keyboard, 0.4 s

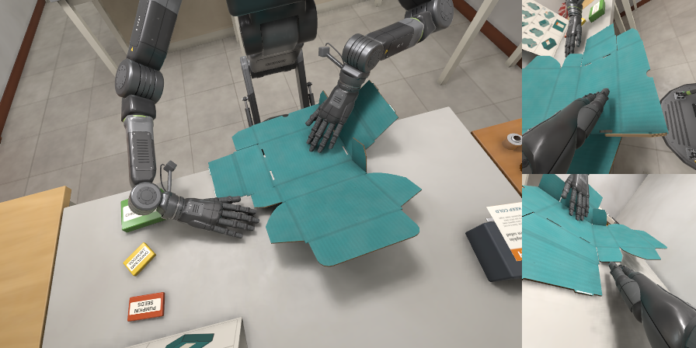R -189 696 242, 27 96 -3, 96 -27 -12, 29, tips 55 104 74, 27 144 97, 4 154 102, -17 145 97, -40 122 87. L 137 656 519, 16 98 14, 68 -22 70, 30, tips 55 -104 74, 26 -142 99, 4 -156 99, -18 -146 97, -40 -123 86. Base. Camera 1467, -11 87 48, 99 12 0

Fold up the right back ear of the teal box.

R> d19 r18 w22 x1 L> x16 index 0 2 3 middle 0 2 1
